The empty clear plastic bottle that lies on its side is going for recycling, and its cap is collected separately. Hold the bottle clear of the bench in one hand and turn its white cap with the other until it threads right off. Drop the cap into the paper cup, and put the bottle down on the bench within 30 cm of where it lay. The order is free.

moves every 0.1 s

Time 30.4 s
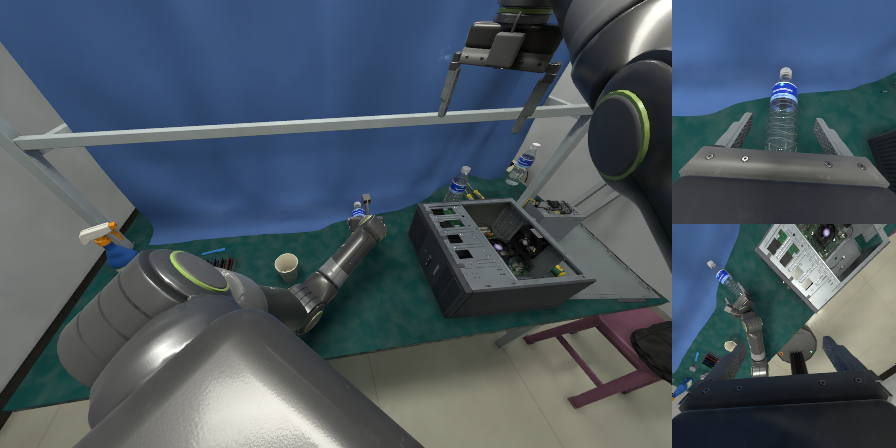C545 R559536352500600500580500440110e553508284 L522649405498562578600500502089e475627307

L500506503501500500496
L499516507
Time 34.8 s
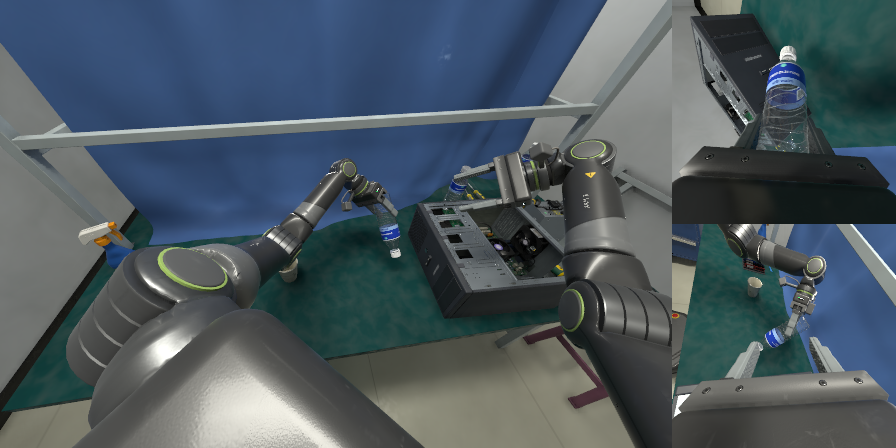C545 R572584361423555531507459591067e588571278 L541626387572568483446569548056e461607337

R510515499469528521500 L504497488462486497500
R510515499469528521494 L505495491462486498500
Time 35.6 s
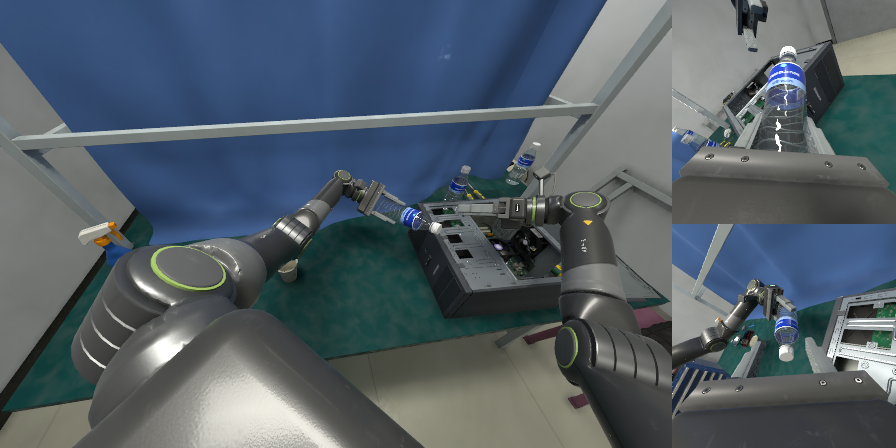C545 R581599363424542550564564542061e591586270 L550622386588527461453557433056e467601341

R505511498478518517500 L511496504472489502500
R504507497485512512500 L507497502481492502500
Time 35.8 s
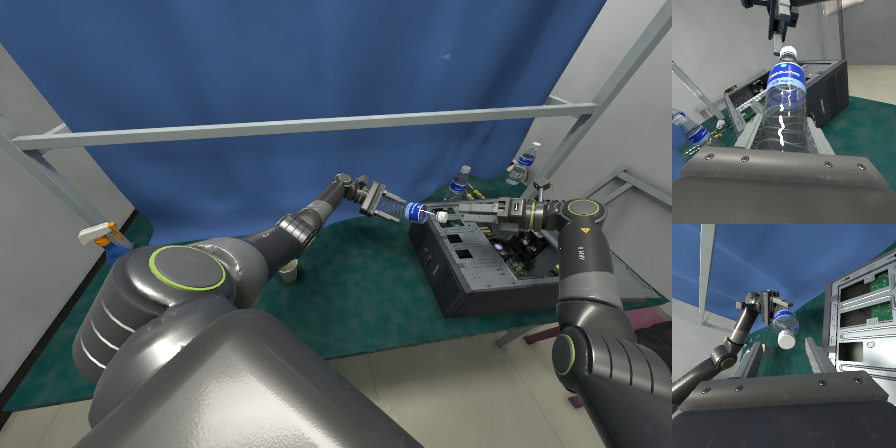C545 R582601363426541553560577524061e590588268 L552622387591521463458542420056e469600341

R502503497493506506500 L504497500490496501500
R500500497498502502500 L501498498497499500500
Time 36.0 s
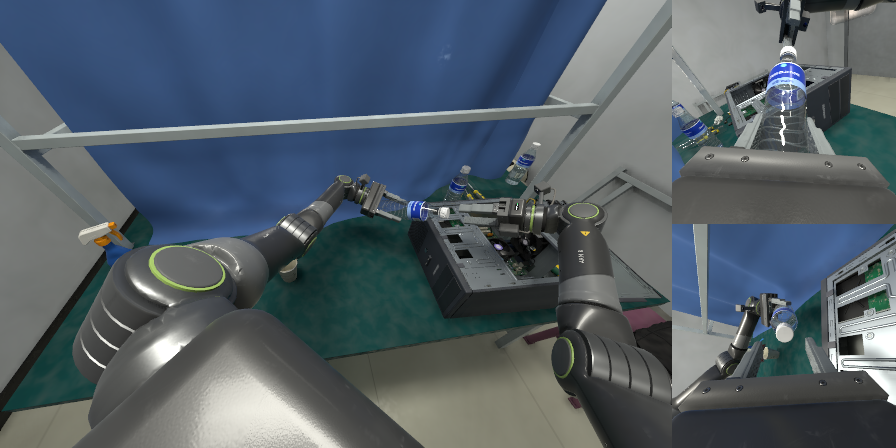C545 R583602363426541554558579519061e591590267 L552622387591519464459537416056e470600341

hold
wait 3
R499498497
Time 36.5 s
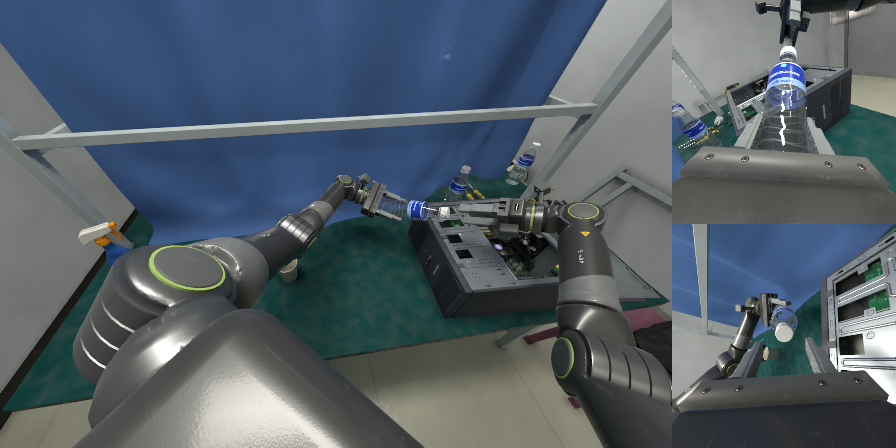C545 R583602363426541554558580519061e591590267 L552622387591519464459537417056e470600341

R499498496 L499498497
R499498496
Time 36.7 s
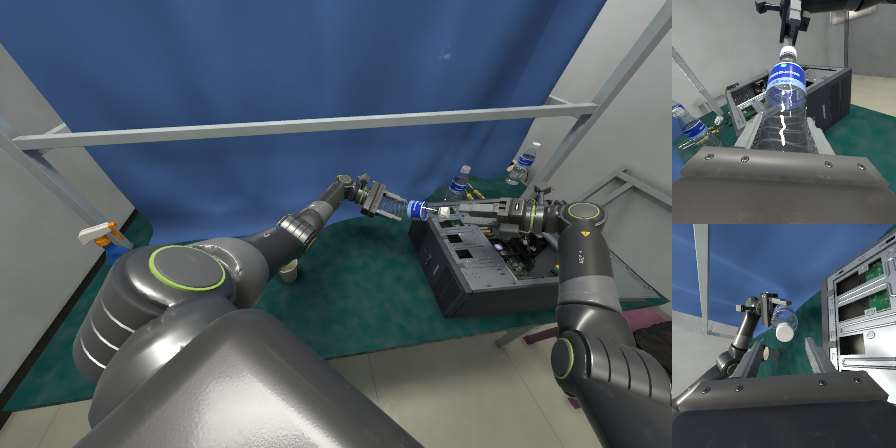C545 R583601362426541554558580519061e591590267 L552622387591519464459537417056e470600341

L500498497
L500498497
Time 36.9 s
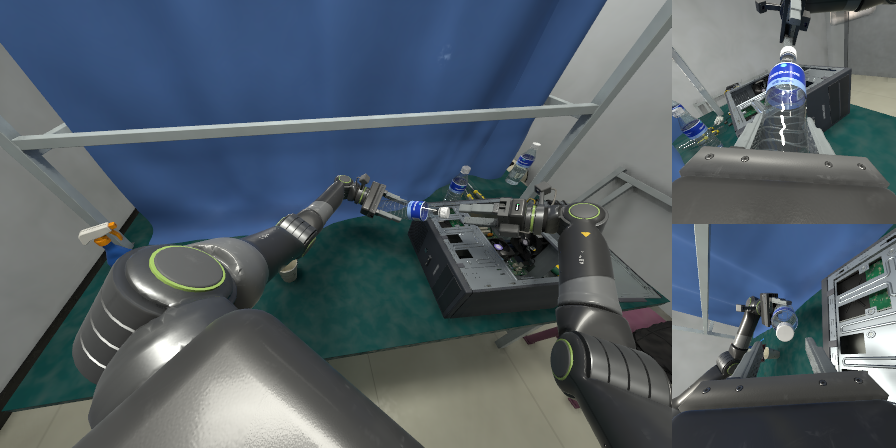C545 R583601362426541554558580519061e591590267 L552622387591519464459537417056e470600341

R500499497
R499500498500500500494
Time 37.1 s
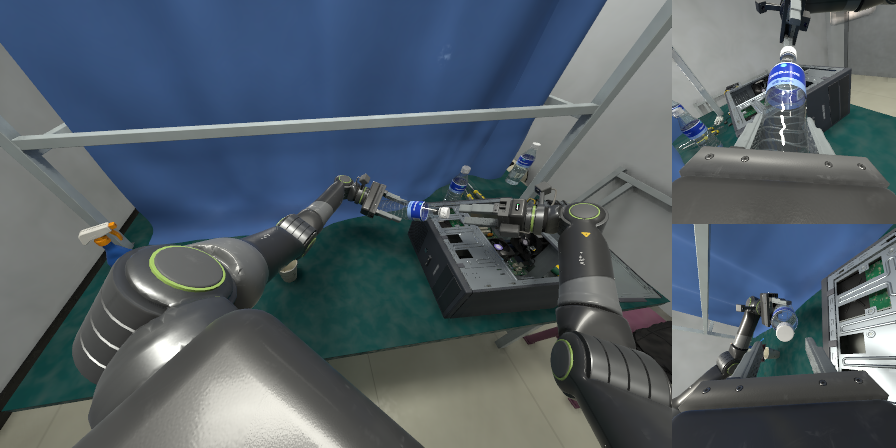C545 R583601362426541554558580519061e591590267 L552622387591519464459537417056e470601341

R494502503
R488505509
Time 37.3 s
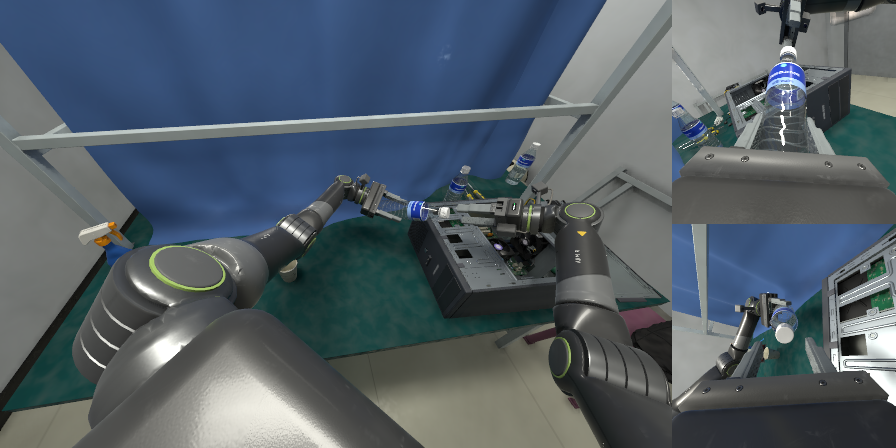C545 R581602364426541554557580519061e590590268 L552622387591520464459537417056e470601341

R484508512500500499500
R483509512
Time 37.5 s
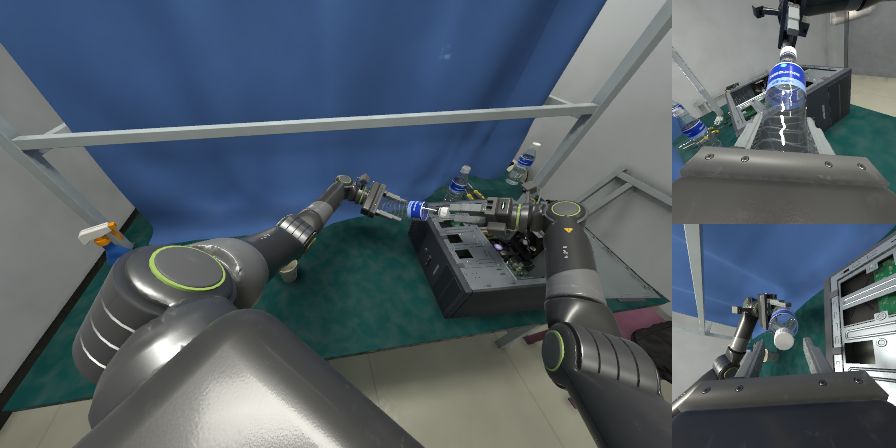C545 R577605367426541554558579519055e588589270 L552622387591519464459537417056e470601341

R485506509500500500494
R489504505
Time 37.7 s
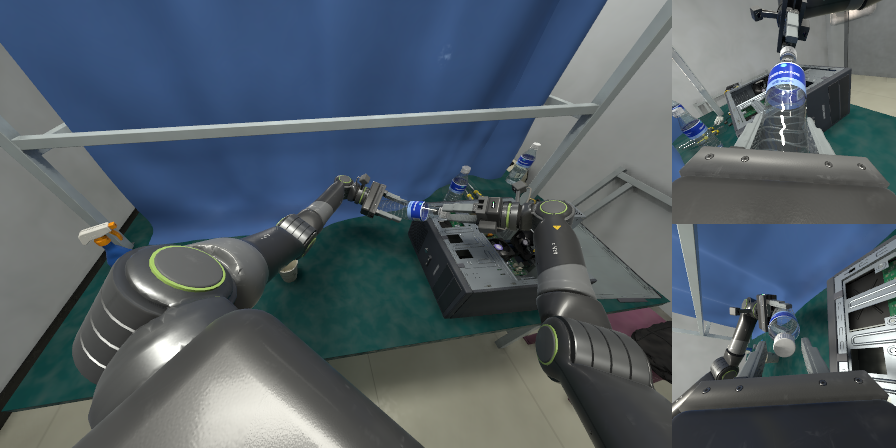C545 R575606369426541554558579519049e586587271 L552622387591519464459537417056e470601341

R494502501501501500497
hold
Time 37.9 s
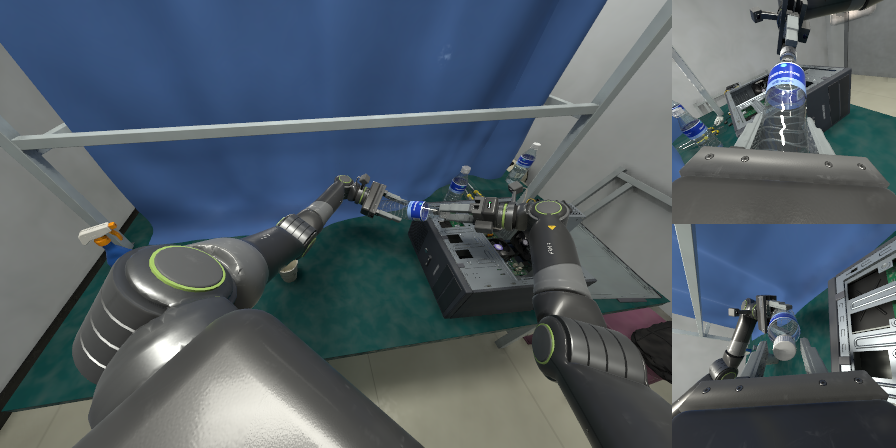C545 R573607370427541554558579519046e585587272 L552622387591519464459537417056e470601341

R500499497500500500500
hold
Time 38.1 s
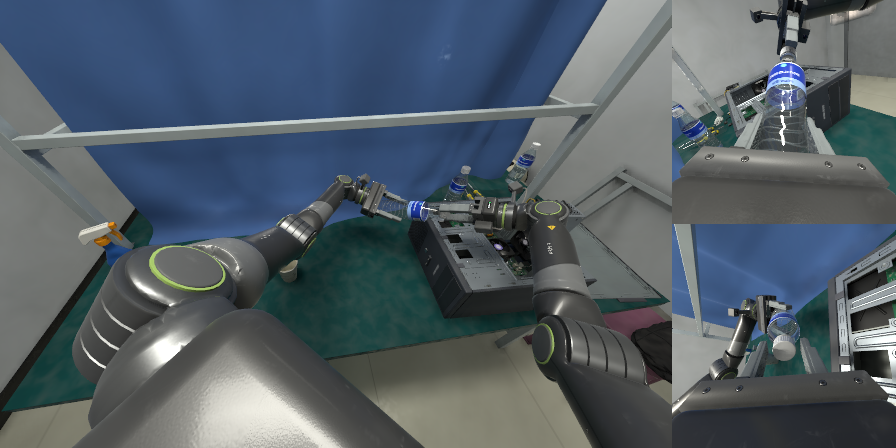C545 R574607370426541554558579519046e585588272 L552622387591519464459537417056e470601341

hold
R499499497500500500494
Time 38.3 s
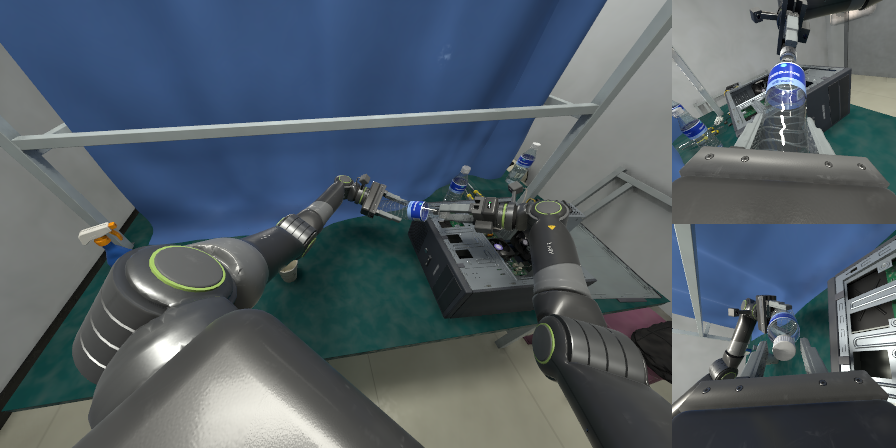C545 R574607370426541554558579519040e585587272 L552622387591519464459537417056e470601341

hold
R499499497500500500494
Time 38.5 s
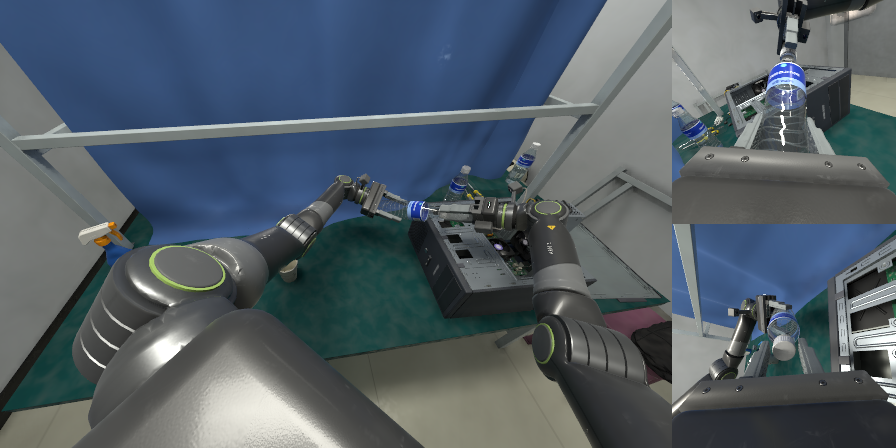C545 R574607370426541554558579519034e585587272 L552622387591519464459537417056e470601341

hold
R500498497500500500494
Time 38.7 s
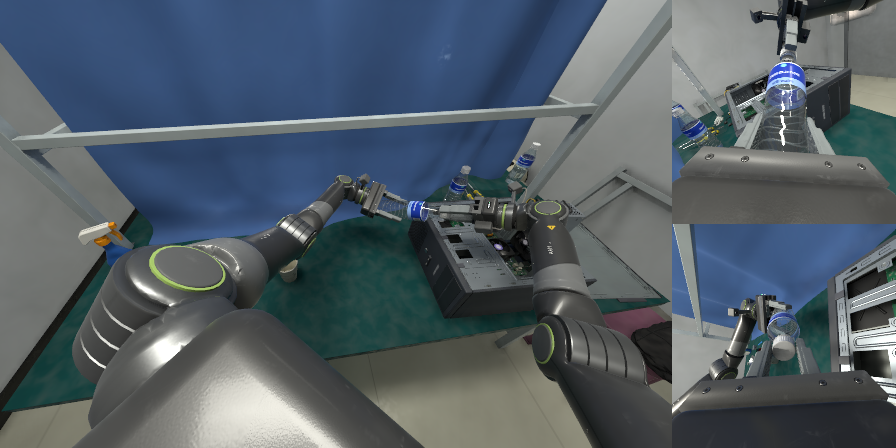C545 R573607370427541554558579519031e585587272 L552622387591519464459537417056e470601341

hold
R500498497500500500494
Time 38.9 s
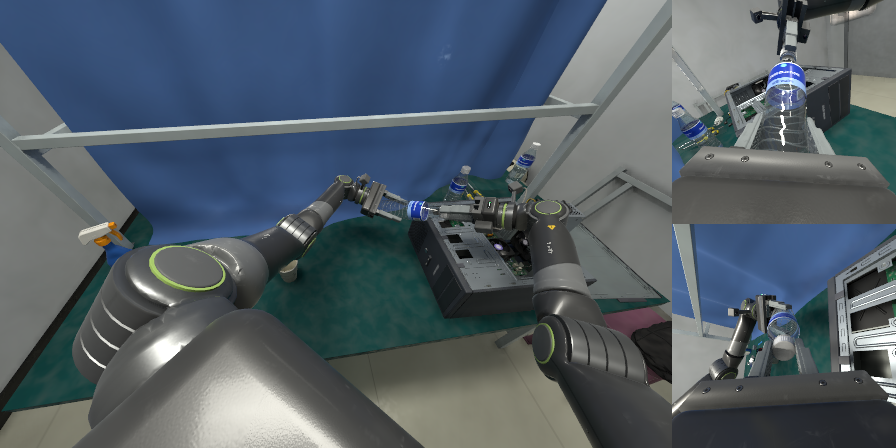C545 R574607370427541554558579518031e585587272 L552622387591519464459537417056e470601341

hold
R500498497502499499500
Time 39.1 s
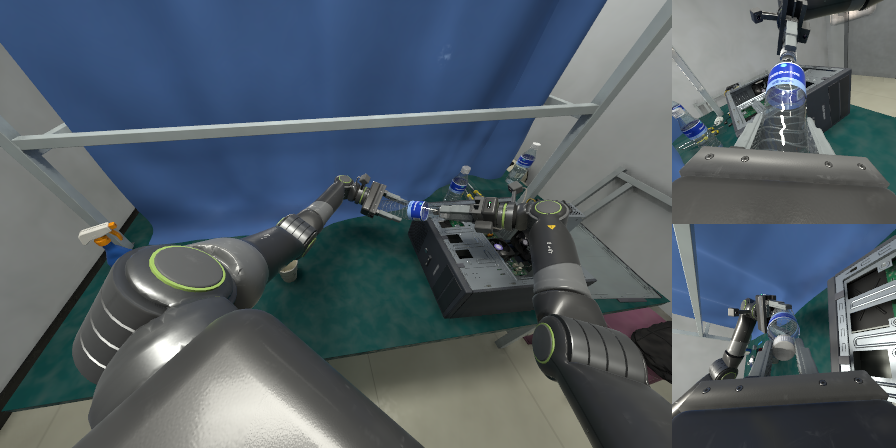C545 R574607370427541554558579519030e585587272 L552622387591519464459537417056e470601341

R500499497509496494500
R500498497517491487500
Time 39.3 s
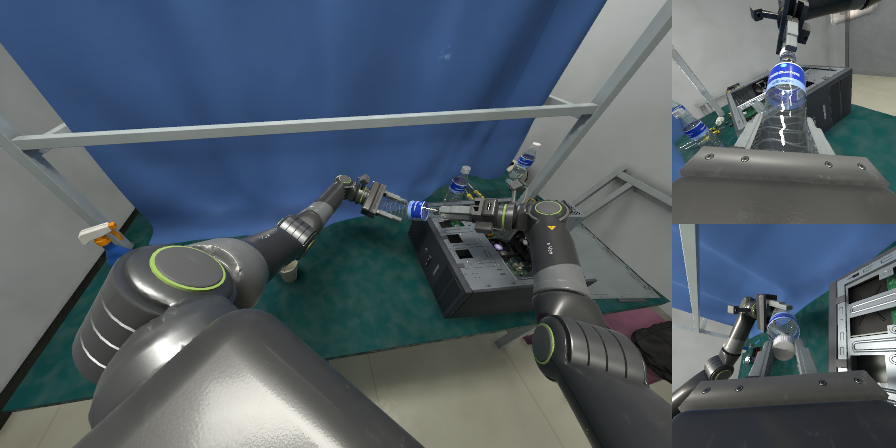C545 R574607370427541554562574527030e585588272 L553622387592519465460538417056e470601341

R499498497528484480500
R500498497536480474500
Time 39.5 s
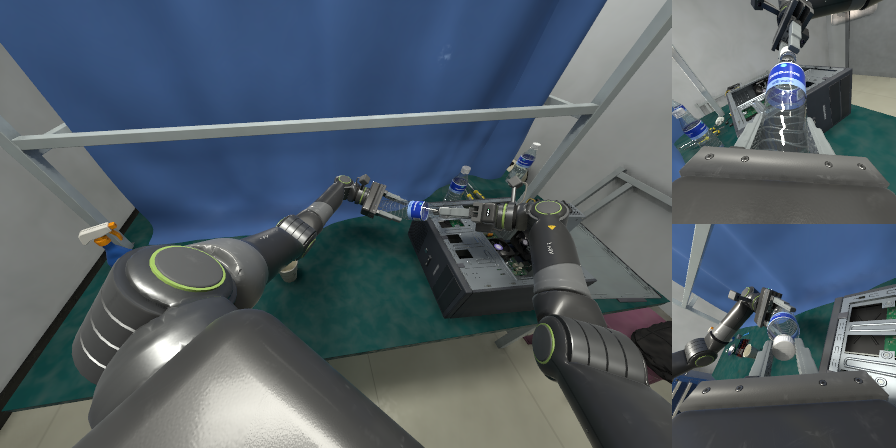C545 R574607370427541554567554551030e585587272 L553622387592519465460538416056e470601341

R500499497538478472500
R500498497539478471500
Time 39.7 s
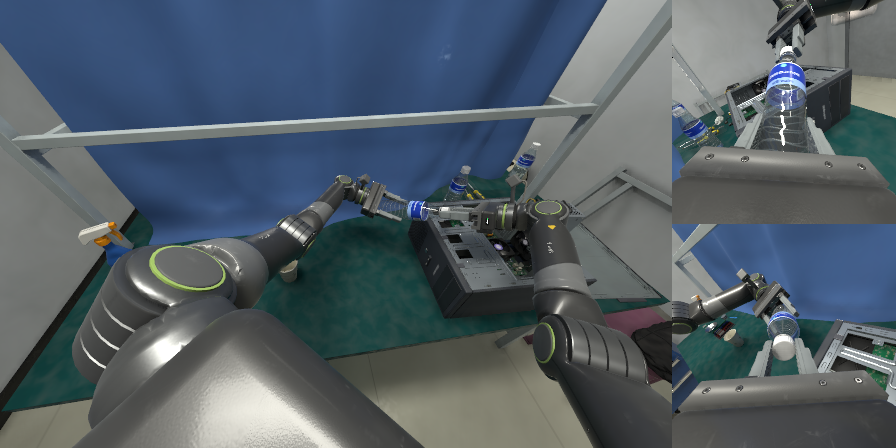C545 R574607370427541554565521573030e585587272 L553622387591519464460537416056e470601341

R500498496539478471500
R499499496538478471500
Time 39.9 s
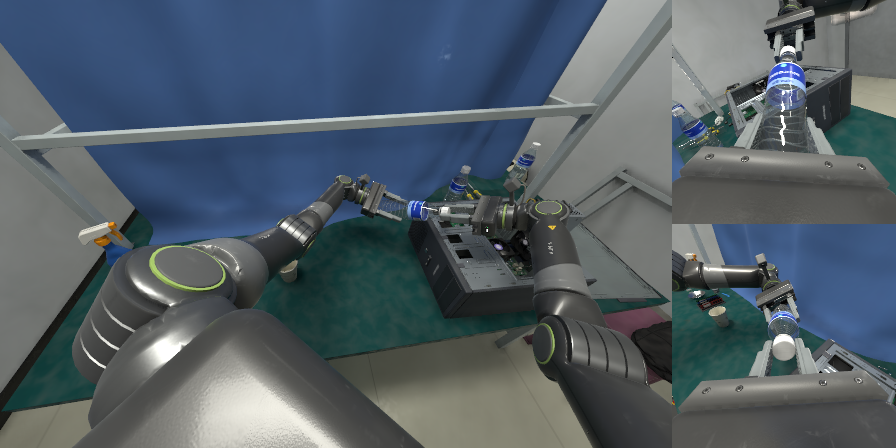C545 R574607370427541554553484583030e585587272 L553622387591519464460537416056e470601341

R500499496538478471500
R500499496538478472500
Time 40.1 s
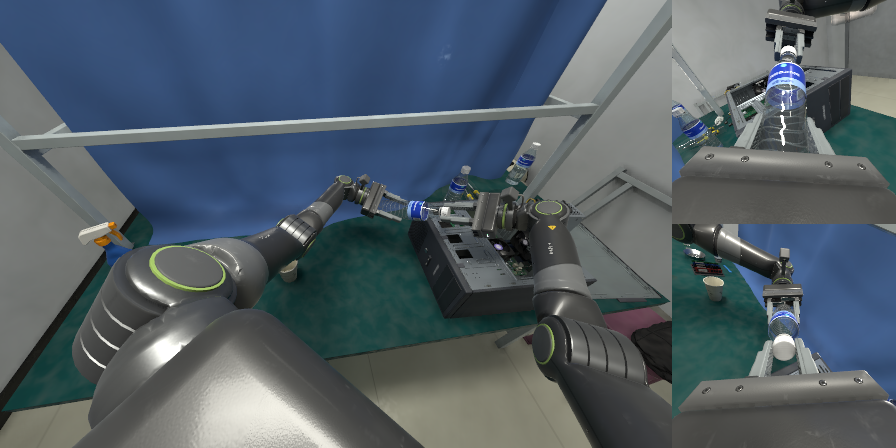C545 R574607370427541555532450581030e585588272 L553622387591519464460537416056e470601341

R500499496538478472500
R500498496538478471500
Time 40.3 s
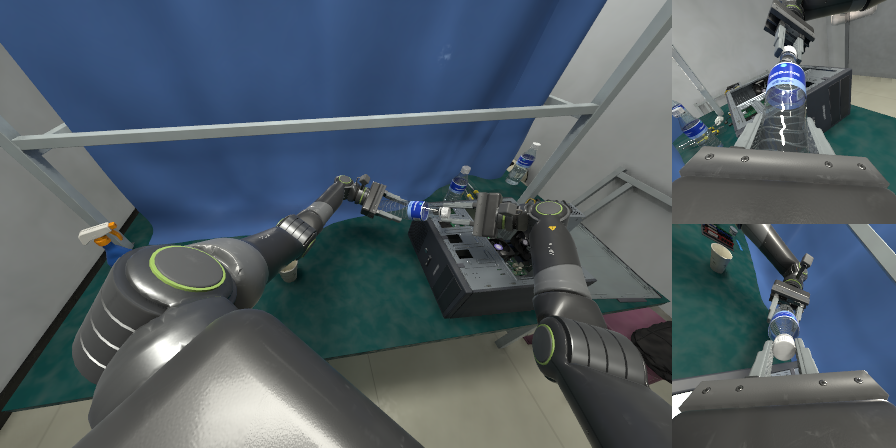C545 R574607370427540555507425565030e585588272 L553622387591519464460537416056e470601341

R500498496539478471500
R500499497538478471500
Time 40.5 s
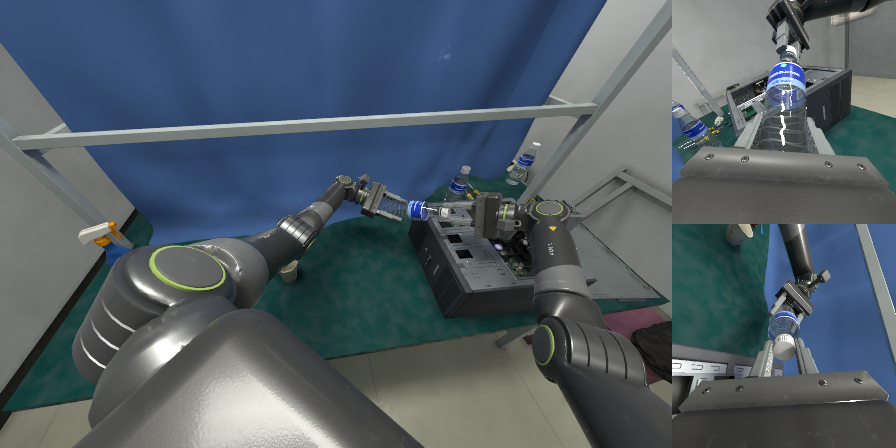C545 R574606370427540555480410539030e585588272 L553622387591519464460537416056e470601341

R500499497538478471500
R500499496538478470500
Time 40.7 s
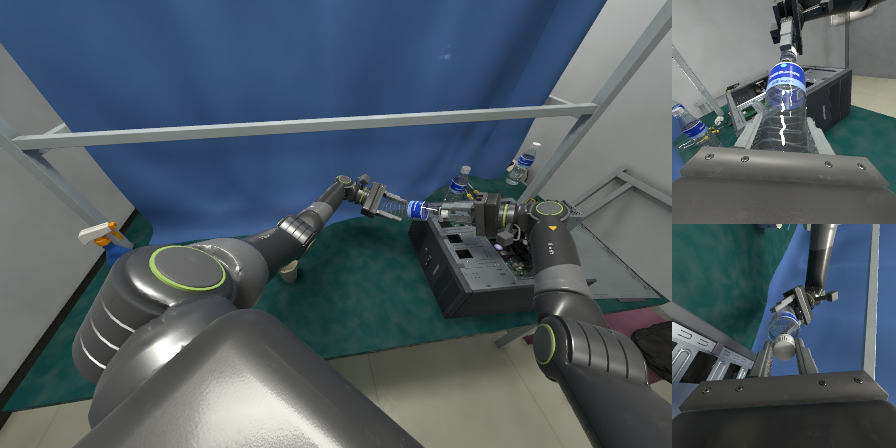C545 R574606370426540554457410508030e585588272 L553622387591519464460537416056e470601341

R500499496538478470500
R500499497538478471500
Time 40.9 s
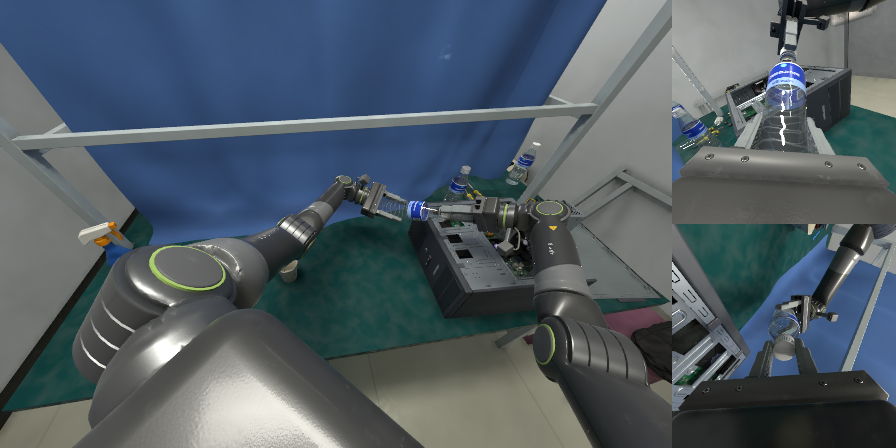C545 R574606370426540554440424474030e585588272 L553622387591519464459537416056e470601341

R500499497539479471500
R500498497539479471500
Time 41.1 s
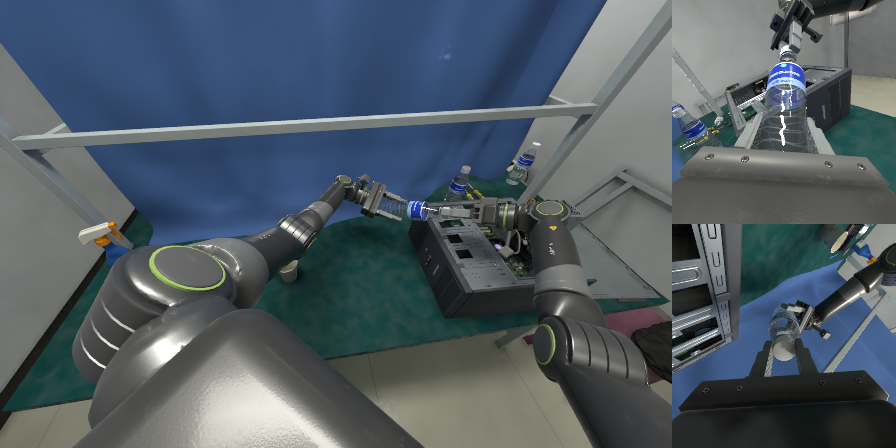C545 R574606369426540554433450445030e585588272 L552622387591519464459537417056e470601341

R500498497538479471500
R500498497538479471500
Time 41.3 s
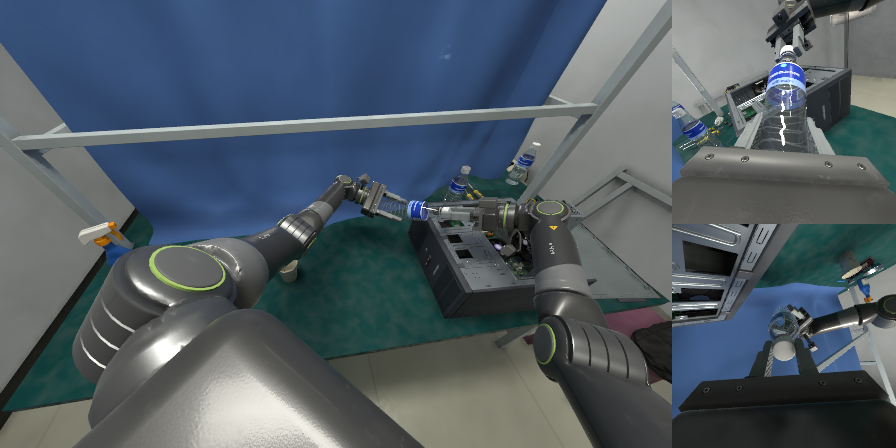C545 R574606370426541554436484425030e585587272 L553622387591519464459537417056e470601341

R500499497539479471500
R500499497539478471500
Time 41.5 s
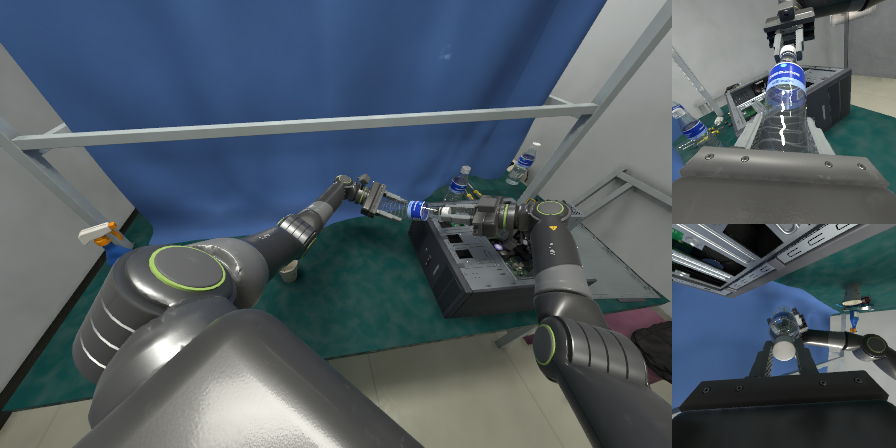C545 R574606369426540554450520416030e585588272 L552622387591519464459537417056e470601341

R500499497539478471500
R500498497539479471500
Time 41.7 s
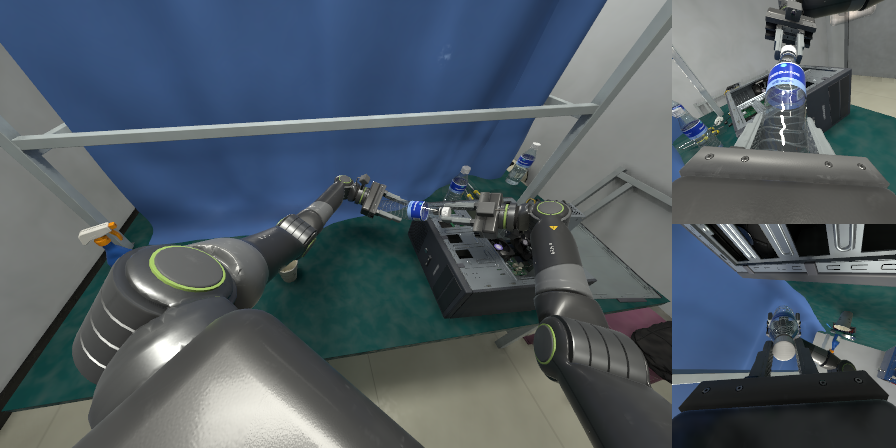C545 R574606369426541554471554421030e585587272 L552622387591519464459537417056e470601341

R500498497538479471500
R500498497537479472500
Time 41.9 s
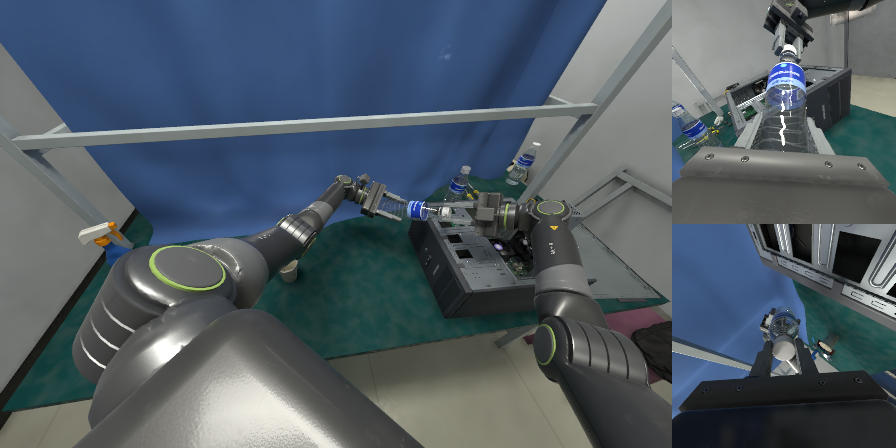C545 R574606369427541554497578437030e585588272 L552622387591519464459537417056e470601341

R500499497532482477500
R500499497524487483500
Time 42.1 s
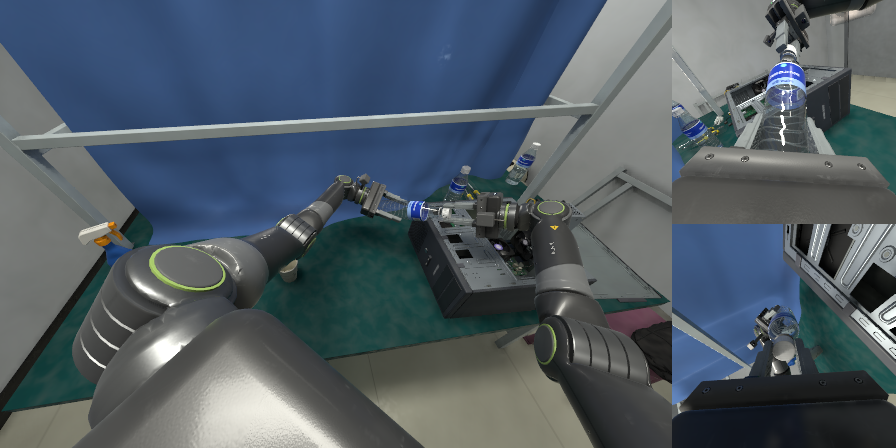C545 R574606369426541554517588457030e585587272 L552622387591519464459537417056e470601341

R501498496513493491500
R502497495504498497500
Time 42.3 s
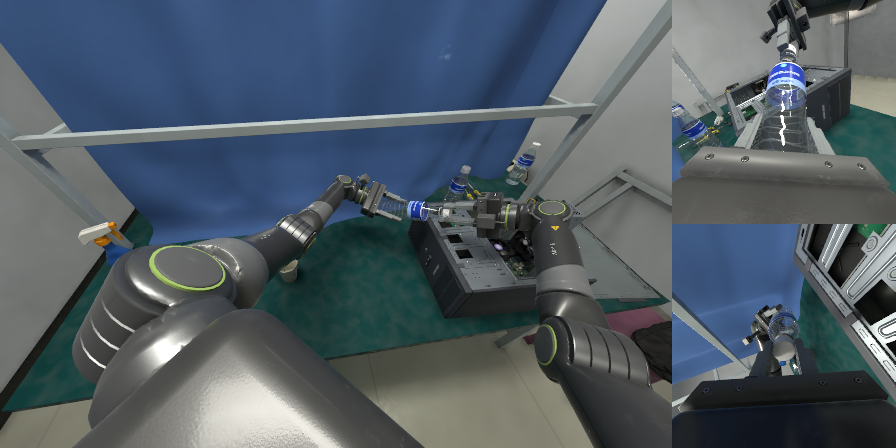C545 R575606369426541554524590464030e585588272 L552622387591519464459537417056e470601341

hold
hold
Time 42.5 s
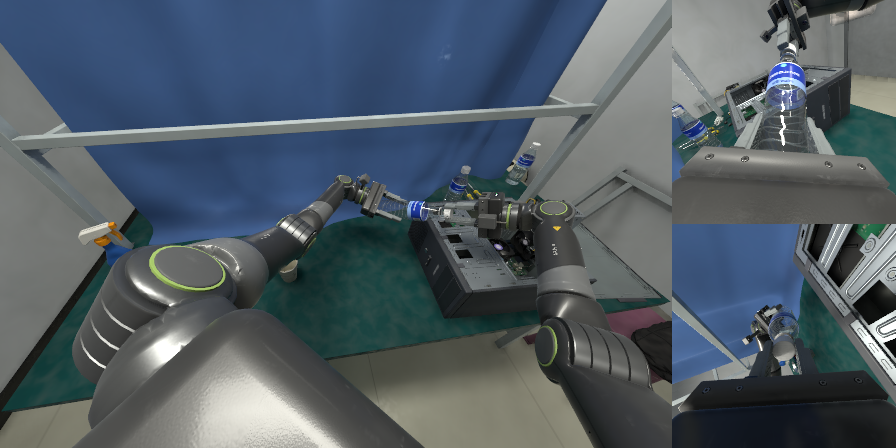C545 R575606369427541554524590464030e586588271 L552622387591519464459537417056e470601341

hold
R504496492500499498500 L493501502499499502500
R505495486500497495500 L484505506499497504500
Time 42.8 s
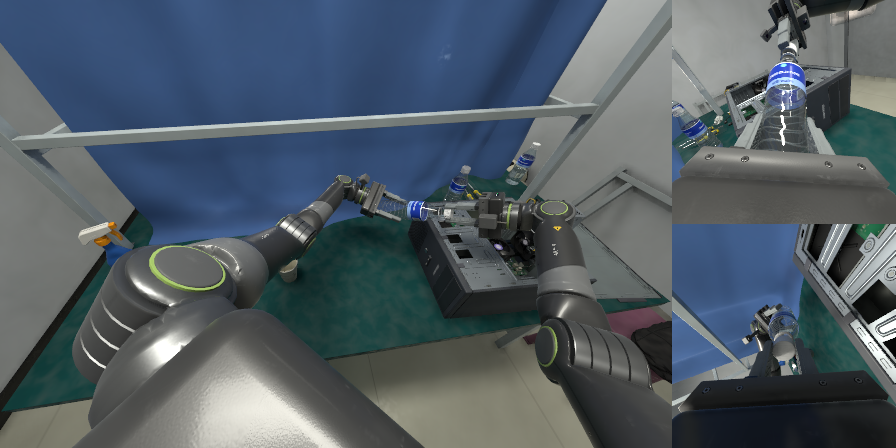C545 R576605368427542554525590464030e586588271 L551622388591520464459536416056e469600341

R494501480500493489500 L472510511498495508500
R480507477501489483500 L463515515497492512500
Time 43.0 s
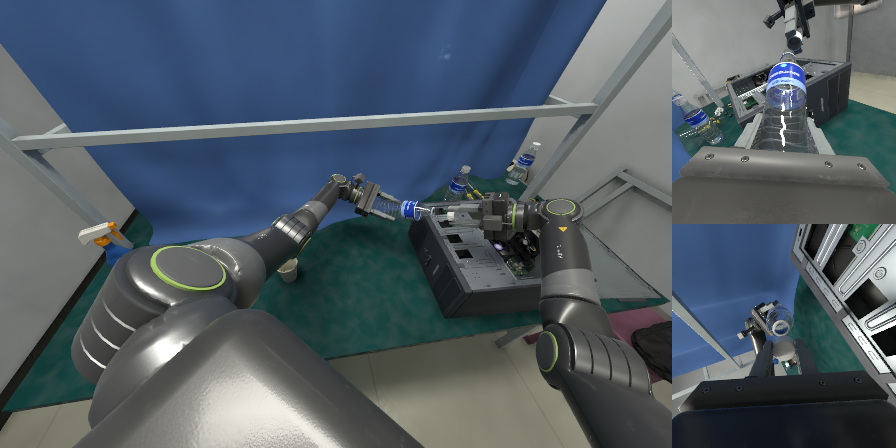C545 R575606364428548550533588465030e585591269 L546625391591525467460533414056e465601341

R469510477503488483500 L458519519495488514500
R465510479505490486500 L457524520493485515500
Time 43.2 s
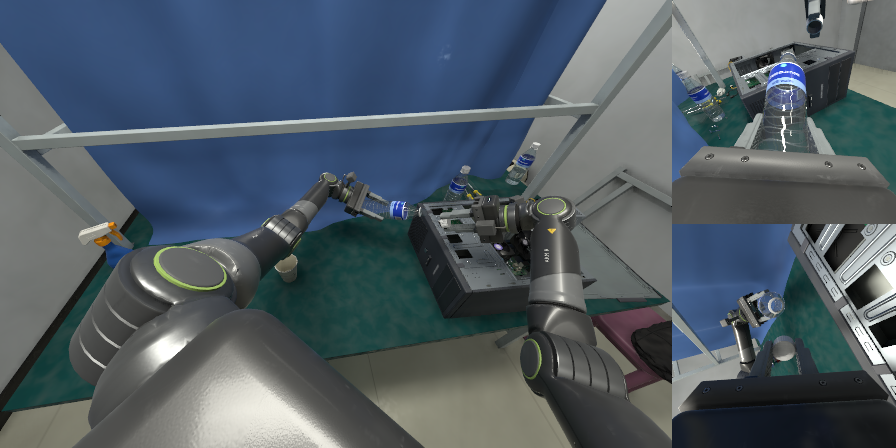C545 R569608360431556545548583471030e581596268 L537629395591534474465525410056e459602341

R472508485505493491500 L461529522492480515500
R481504491504496495500 L466533523491476515500
